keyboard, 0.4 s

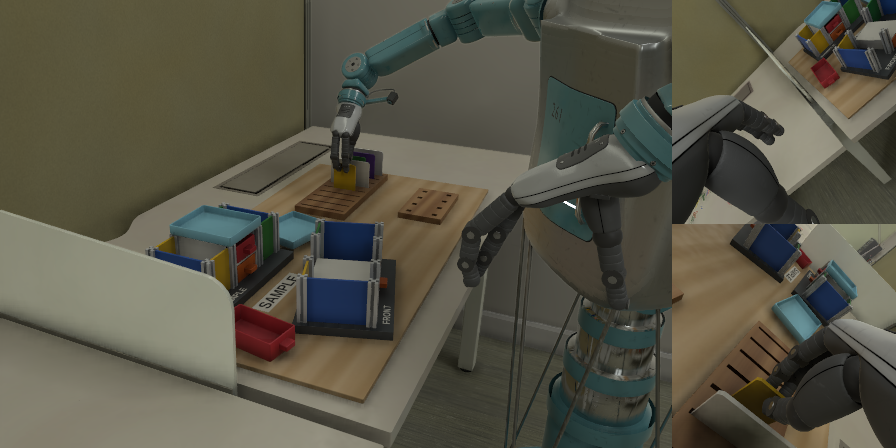R 27 447 1350, -3 100 -4, -40 -5 -92, 6, tips 15 36 124, 24 57 126, 6 58 125. L 183 257 469, 0 100 0, 91 0 -40, 96, tips 15 12 123, 21 -106 124, 4 -106 125. Base. Camera 1278, 1 40 92, 100 -2 0

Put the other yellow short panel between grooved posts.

R> x6 thumb 0 -1 0 index 0 -1 0 middle 0 -6 0
